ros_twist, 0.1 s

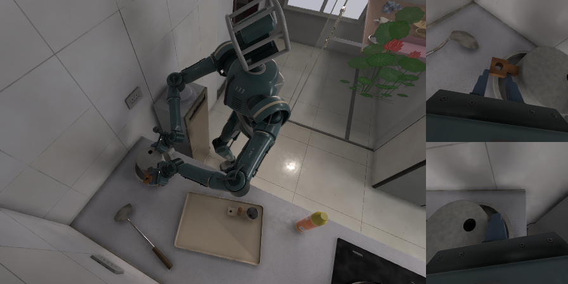R 580 -25 137, 65 -39 -65, -51 -86 1, 0. L 628 167 134, 67 -23 -71, -33 -94 -1, 35. Base. Camera 467 629 1101, -19 -49 -85, -93 36 0

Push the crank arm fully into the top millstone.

right_twist: {linear: {x: -0.004, y: -0.023, z: -0.001}, angular: {x: 0.00, y: 0.00, z: 0.00}}
right_gripper: {position: 0.000}
left_twist: {linear: {x: 0.012, y: 0.028, z: 0.000}, angular: {x: 0.00, y: 0.00, z: 0.00}}
left_gripper: {position: 0.025}
cmd_vel: {linear: {x: 0.000, y: 0.000}, angular: {z: 0.00}}
